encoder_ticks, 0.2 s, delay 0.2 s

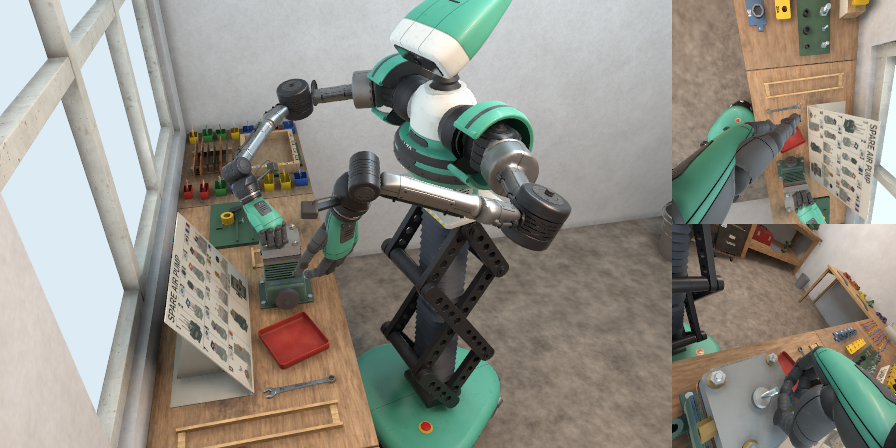R joints 84 34 -97 79 123 -66 -76, 463 -56 189, 0 0 -100, -36 93 0, 0, tips 18 40 106, 19 53 108, 6 43 74, -10 40 66, -21 39 59. L joints 95 71 -71 90 -69 91 -49, 501 302 450, 32 -85 -41, 8 -41 91, 10, tips 69 -88 87, 29 -109 120, 5 -116 127, -18 -110 121, -41 -93 104. Torso joints 380. Base. Camera 769 1110 1057, -32 -77 -56, -91 40 -4
3005,2434,949,2952,3445,1296,1180,0,18,40,106,19,53,108,6,43,74,-10,40,66,-21,39,59,3126,2859,1236,3067,1263,3083,1490,10,69,-88,87,29,-109,120,5,-116,127,-18,-110,121,-41,-93,104,380,0,0,2048

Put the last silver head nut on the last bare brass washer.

3005,2434,949,2953,3445,1296,1180,12,18,27,107,18,66,107,6,44,74,-10,40,67,-21,39,59,3126,2859,1236,3067,1264,3083,1490,10,68,-87,87,29,-110,120,5,-117,127,-18,-110,121,-41,-93,105,380,0,0,2048
